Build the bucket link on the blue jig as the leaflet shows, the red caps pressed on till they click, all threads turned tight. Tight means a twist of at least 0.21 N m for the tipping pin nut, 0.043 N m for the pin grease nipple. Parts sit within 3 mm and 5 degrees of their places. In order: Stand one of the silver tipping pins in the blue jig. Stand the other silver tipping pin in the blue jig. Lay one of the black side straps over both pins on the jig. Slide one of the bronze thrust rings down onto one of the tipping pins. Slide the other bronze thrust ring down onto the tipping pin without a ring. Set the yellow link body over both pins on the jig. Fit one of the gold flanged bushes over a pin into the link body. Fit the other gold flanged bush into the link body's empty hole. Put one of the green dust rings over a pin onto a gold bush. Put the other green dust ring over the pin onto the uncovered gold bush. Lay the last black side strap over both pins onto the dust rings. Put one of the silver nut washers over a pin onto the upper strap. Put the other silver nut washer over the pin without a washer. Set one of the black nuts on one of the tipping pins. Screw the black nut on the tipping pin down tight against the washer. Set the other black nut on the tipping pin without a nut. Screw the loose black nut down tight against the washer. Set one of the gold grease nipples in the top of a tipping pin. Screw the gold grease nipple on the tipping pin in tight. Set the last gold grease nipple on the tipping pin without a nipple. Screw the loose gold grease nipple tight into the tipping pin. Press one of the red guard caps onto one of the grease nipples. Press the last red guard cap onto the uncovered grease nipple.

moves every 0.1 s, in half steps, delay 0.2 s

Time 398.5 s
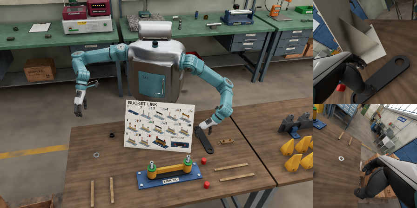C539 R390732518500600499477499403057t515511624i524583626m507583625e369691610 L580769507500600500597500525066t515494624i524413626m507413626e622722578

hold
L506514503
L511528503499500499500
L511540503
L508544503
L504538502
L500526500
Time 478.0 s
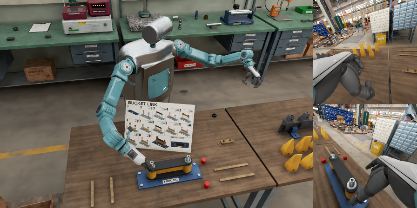C539 R490738429537587532564500424059t515496625i515596625m506544574e429714496 L662717570472589464423502564028t516483607i516423607m507457574e611710647

R437504582490494510500t500511500i500489500
R436508586490492510500t500512500i500494500
R436512589491492511500t500499500i500499500
R433516592491492511500t500502500i500496500
R430520592490492513500i500498500
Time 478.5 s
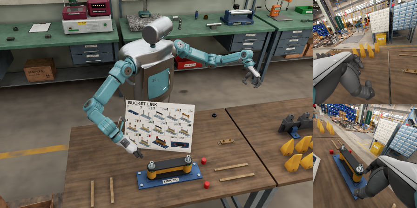C539 R476739447529592525567499426033t515513625i515579625m506544574e406717512 L661717570472589464423502564028t516483607i516423607m507457574e611710647

R429522590490494513500
R430528589490494513500t500504500
R430532589491494511500t500503500i500497500
R432536588491494511500t500501500i501500500
R432540588491492511500t500501500i500501500
